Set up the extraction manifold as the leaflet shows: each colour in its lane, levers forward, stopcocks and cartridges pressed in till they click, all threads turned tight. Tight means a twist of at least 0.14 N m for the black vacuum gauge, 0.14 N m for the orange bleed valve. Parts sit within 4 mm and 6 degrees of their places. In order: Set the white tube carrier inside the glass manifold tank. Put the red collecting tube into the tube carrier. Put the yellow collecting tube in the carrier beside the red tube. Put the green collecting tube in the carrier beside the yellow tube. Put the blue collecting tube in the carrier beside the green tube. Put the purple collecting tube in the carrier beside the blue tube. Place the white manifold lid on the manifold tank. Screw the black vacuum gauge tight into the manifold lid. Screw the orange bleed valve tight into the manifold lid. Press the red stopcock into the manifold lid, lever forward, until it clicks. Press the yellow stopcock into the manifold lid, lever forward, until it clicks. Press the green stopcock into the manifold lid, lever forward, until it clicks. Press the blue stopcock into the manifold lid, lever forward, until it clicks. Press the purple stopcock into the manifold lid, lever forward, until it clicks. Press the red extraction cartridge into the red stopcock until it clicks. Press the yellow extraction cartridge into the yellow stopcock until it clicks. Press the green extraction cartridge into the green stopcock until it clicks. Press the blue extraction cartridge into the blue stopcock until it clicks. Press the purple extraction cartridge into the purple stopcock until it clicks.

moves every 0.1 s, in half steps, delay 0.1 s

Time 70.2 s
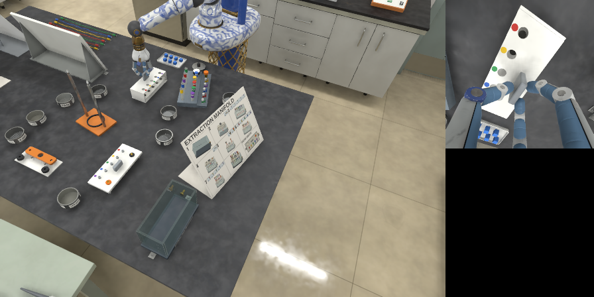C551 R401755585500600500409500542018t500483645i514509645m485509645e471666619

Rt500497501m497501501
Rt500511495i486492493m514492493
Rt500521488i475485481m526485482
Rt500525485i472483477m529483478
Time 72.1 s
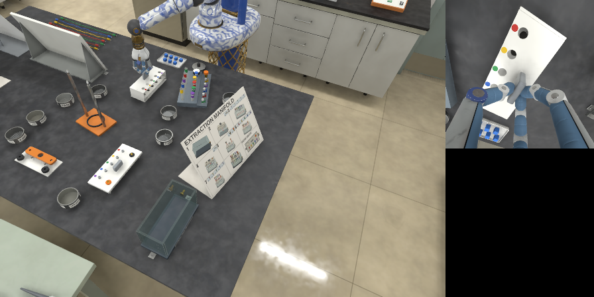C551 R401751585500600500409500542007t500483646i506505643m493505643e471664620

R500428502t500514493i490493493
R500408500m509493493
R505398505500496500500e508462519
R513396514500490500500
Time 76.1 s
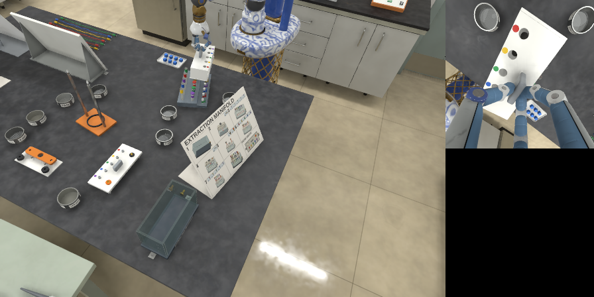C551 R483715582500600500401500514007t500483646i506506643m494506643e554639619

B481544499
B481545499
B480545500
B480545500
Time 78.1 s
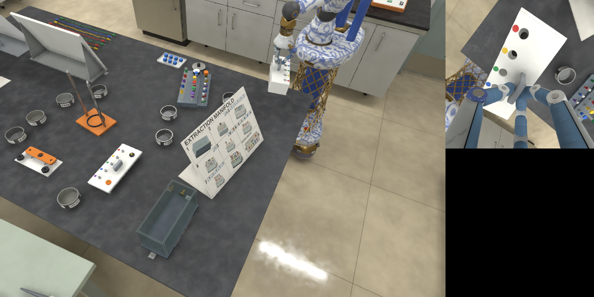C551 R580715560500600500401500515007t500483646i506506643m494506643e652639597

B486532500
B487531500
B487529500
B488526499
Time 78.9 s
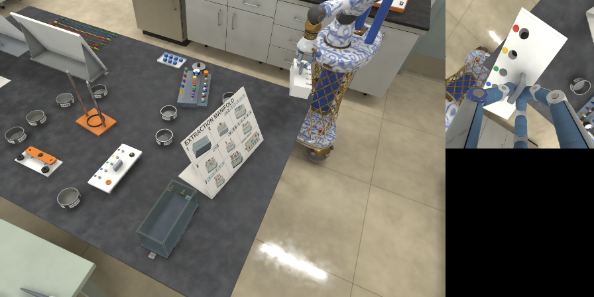C551 R604715555500600500401500515007t500483646i506506643m494506643e676639591

B492516500
B493514500
B495512500
B496510500
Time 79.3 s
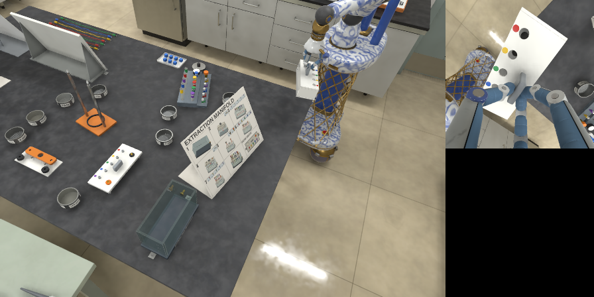C551 R611714553500600500401500515007t500483646i506506643m494506643e683639590

B497507500
Rt500515493 B498505500
hold
B500502499
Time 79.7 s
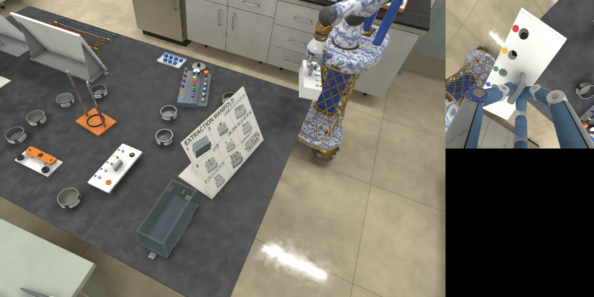C551 R613715553500600500401500515007t500483646i506506643m494506643e685639589

Rt500514493 B504506497
B508513495
Rt500513494i492492494m508492494 B512520493
B516527490
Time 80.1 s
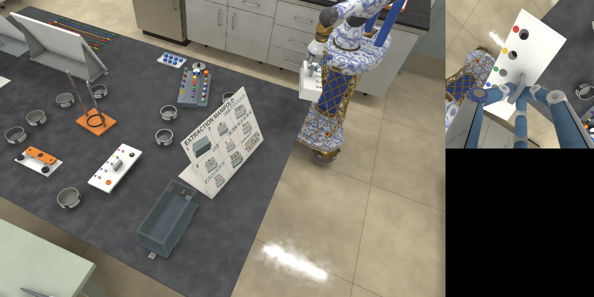C551 R614715548500600500401500517007t500483646i506506643m494506643e687639584

B521533487
Rt500513494i493493495m507493495 B525539485
Rt500512494 B528544484
Ri494493495 B530548482
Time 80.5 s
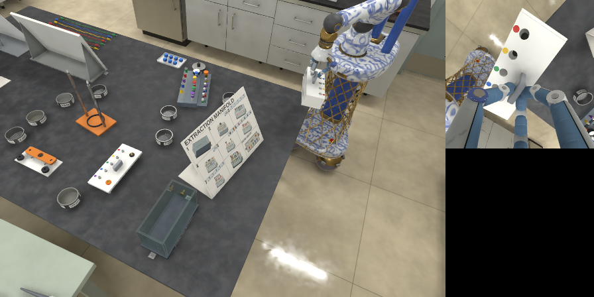C551 R616715534500600500402500521007t500483646i506506643m494506643e690639566

Rm506494495 B533552480
Rt500511495i494494496m506494496 B535556479
B537558478
B538559477
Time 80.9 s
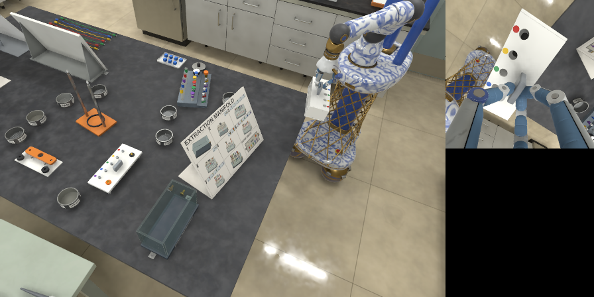C551 R618715513500600500404500527007t500483647i506507643m494507643e693639541

B538560477
Ri495494496m506494496 B538561477
Rm505494496 B538560478
Rt500510495 B537558478
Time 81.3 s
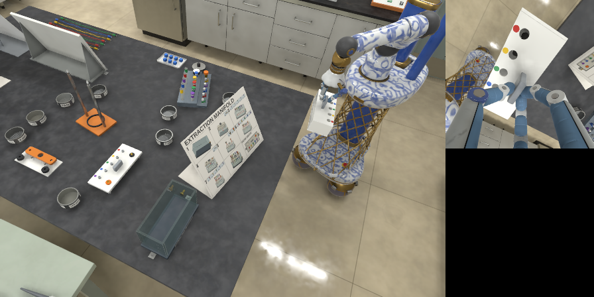C551 R618715490500600500406500534007t500483647i506507643m493507643e695639512

B535555479
B533552480
B530548482
B527543484
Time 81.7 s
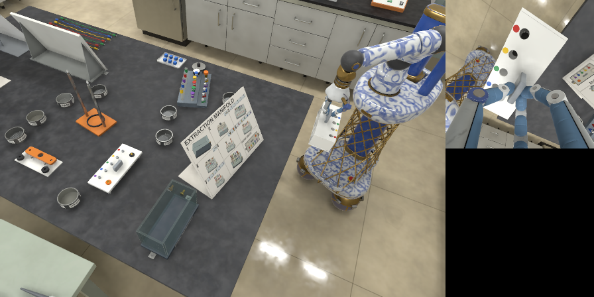C551 R617715470500600501408500539007t500483647i506506643m493506643e696639488

B524538486
B520532488
B516526490
B512520493
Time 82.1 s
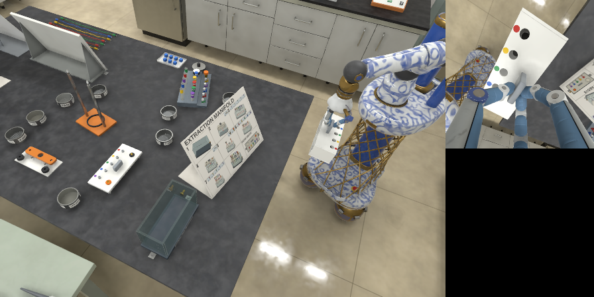C551 R615715457500600501410500543007t500483647i506506643m493506643e695639472

B508513495
hold
B502501500
B503500500
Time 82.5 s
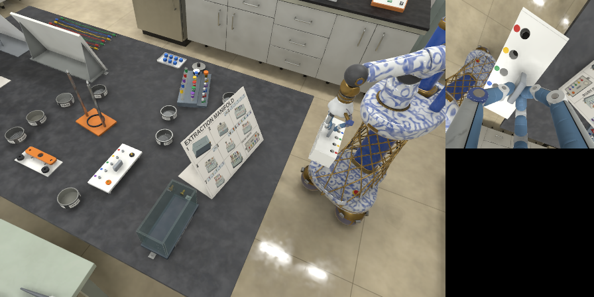C551 R615715455500600500410500543007t500483647i506506643m493506643e694639468

B506500499
B510501499
B513501499
B516501499
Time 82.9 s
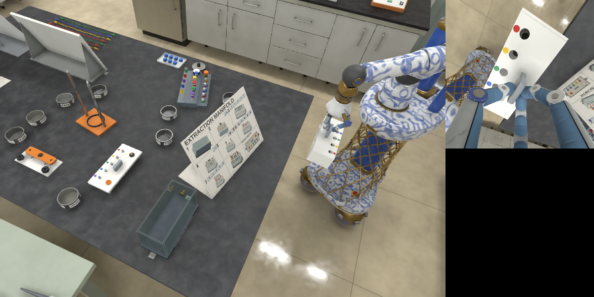C551 R612715452500600500410500544007t500483647i506506643m493506643e691639466

B518501499
B521502498
B524502498
B527503498
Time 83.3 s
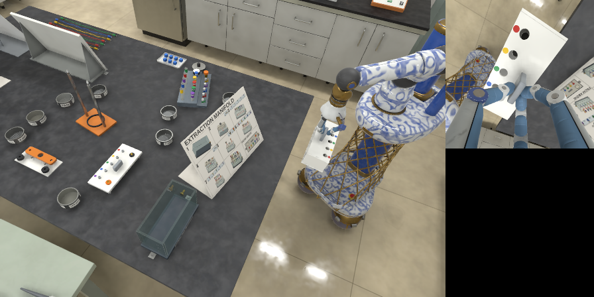C551 R605714447500600500410500544007t500483647i506506643m493506643e684639460

B529503498
B532503497
B534503497
B536503497
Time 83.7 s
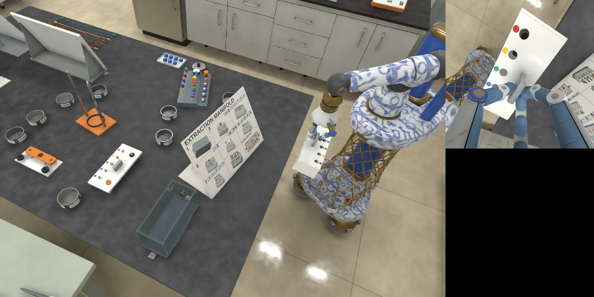C551 R594715439500600500411500545007t500483647i506506643m493506643e673639451

B538503497
B540504497
B541504497
B542504497
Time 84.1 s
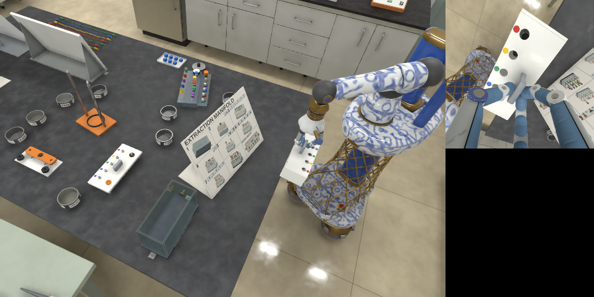C551 R580715429500600500411500546007t500483647i506506643m493506643e660639441

B543504497
B545504496
B546504496
B546504496
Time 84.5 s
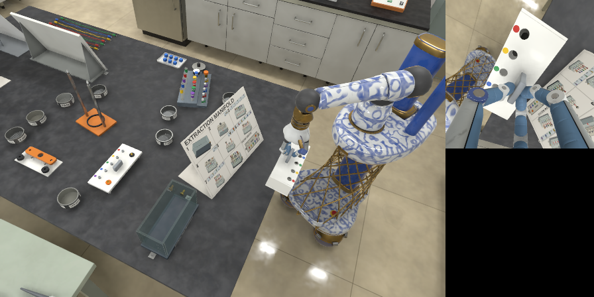C551 R564715418500600500411500547007t500483647i506506643m493506643e644639429

B547504496
B547504496
B547504496
B547504497
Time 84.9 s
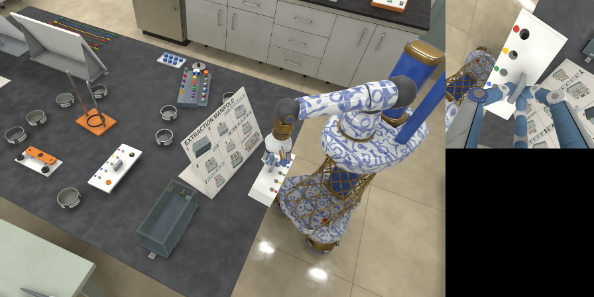C551 R547715406500600500412500548007t500483647i506506643m493506643e628639416

B547504497
B546504496
B545505496
B544505496
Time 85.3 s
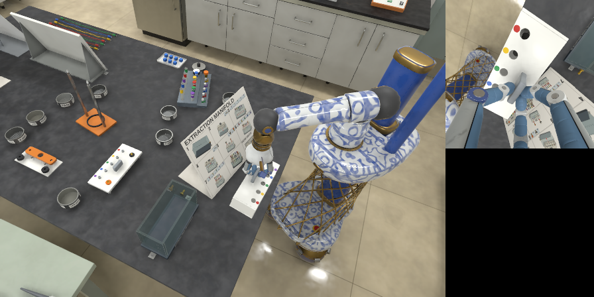C551 R531715395500600500413500549007t500483647i506506643m493506643e611639404

B543504497
B542503497
B541503497
B539504497
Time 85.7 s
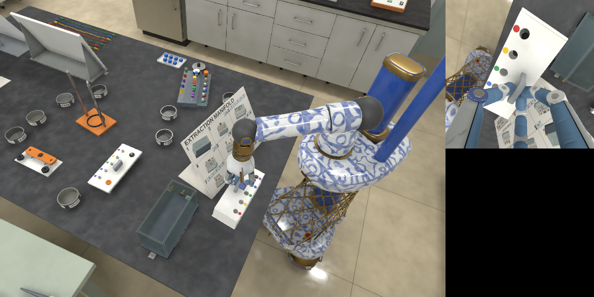C551 R516715385500600500413500549007t500483647i506506643m493506643e596639394

B537504497
B535503497
B533503497
B531503497
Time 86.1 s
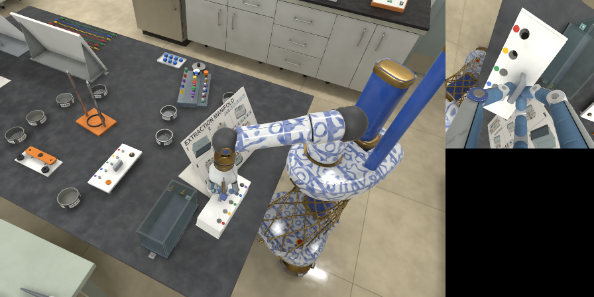C551 R503715377500600500413500550007t500483647i506506643m493506643e584639384

B529503498
B526502498
B523502498
B520502498
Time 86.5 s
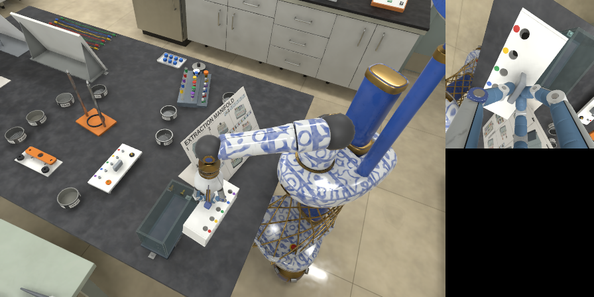C551 R493715371500600500414500551007t500483647i506506643m493506643e574639378

B518502499
B515501499
B512501499
B509501499
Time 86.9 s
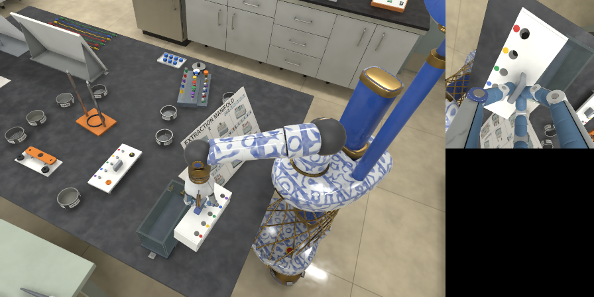C551 R488715367500600500414500551007t500483647i506506643m493506643e568639374

B506500499
hold
hold
hold
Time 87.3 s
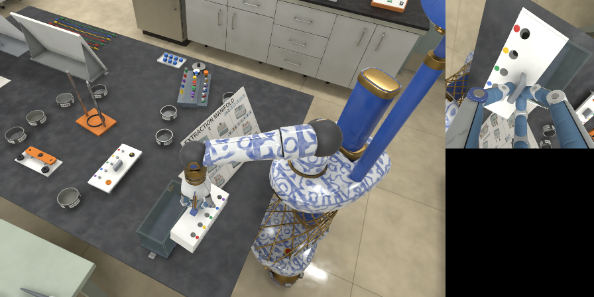C551 R486715367500600500414500551007t500483647i506506643m493506643e567639373

hold
hold
hold
R507496494497494496500
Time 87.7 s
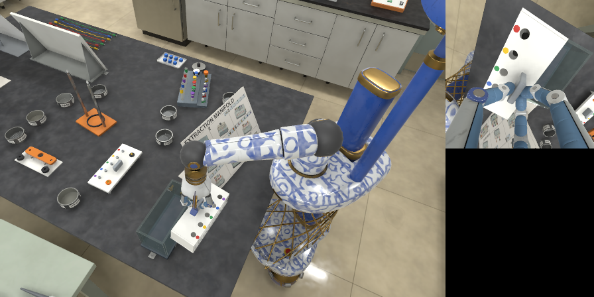C551 R486715366500600500414500551007t500483647i506506643m493506643e567639373

R514496487496488493500
R515494485496484491500
R513494485494486491500
R509496492494492493500
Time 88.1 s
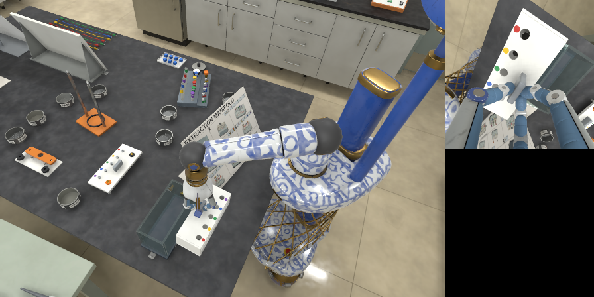C551 R489714363506600498410506542007t500483647i506506643m493506643e566638375

hold
R500498500
hold
hold
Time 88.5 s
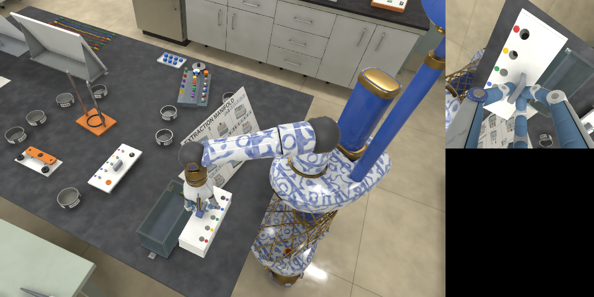C551 R490714363507600497409508541007t500483647i506506643m493506643e565638375

hold
hold
R500500500
hold
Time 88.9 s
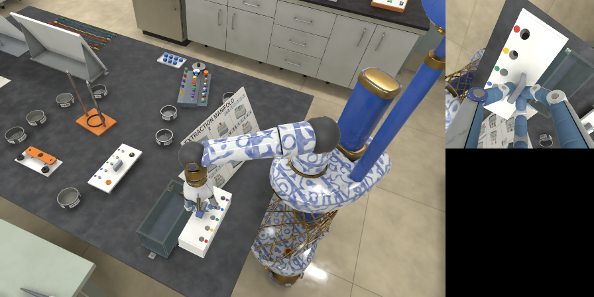C551 R490714363507600496409508541007t500483647i506506643m493506643e565638375

hold
hold
R484496510500500502500
R463496518
R442498526500500502500
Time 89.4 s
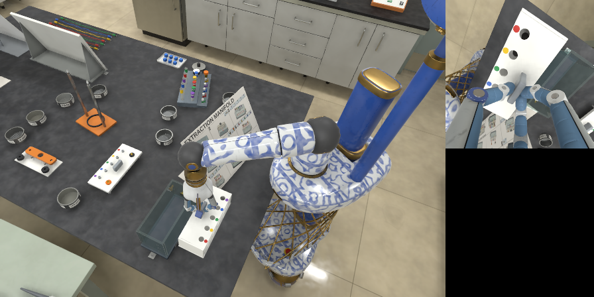C551 R487714364506600497409507541007t500483647i506506643m493506643e562640375

R429498533501500504500
R424496536499502504500
R424496536499502504500
R424496536499500504500
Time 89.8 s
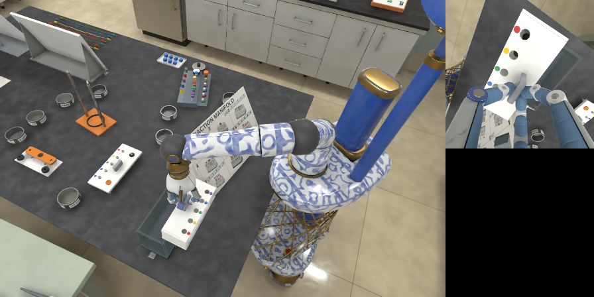C551 R472714371505600497409506542007t500483647i506506643m493506643e549645379

R425496534499500504500e437538523
R435502530499500504500t500511495m506494496e448536523
R450510523499500504500
R470516514
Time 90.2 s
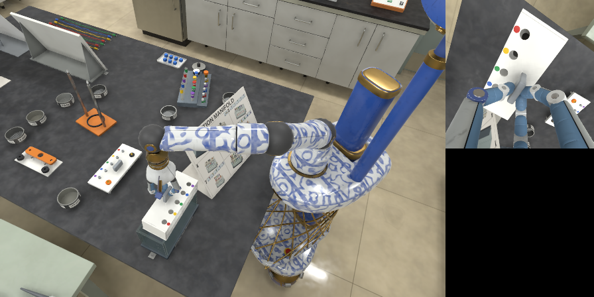C551 R457715378502600497409504542007t500483647i506506643m494506643e537653384

R489522506
R498520500m505494496
R502516500
R509510502
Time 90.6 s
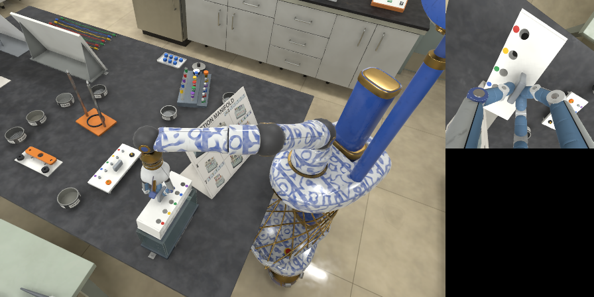C551 R455719379502600496409503542007t500483647i506506643m493506643e535655384

R513504505
R505504505501502494500
R493508504500500490500
R484514501499500488500
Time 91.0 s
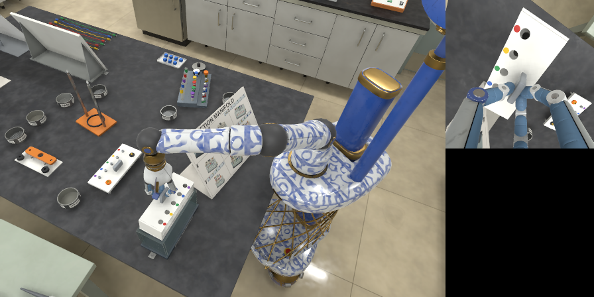C551 R456721379504600497410505542007t500483647i506506643m493506643e534656385

R486512501499500488500
R492508502
hold
hold
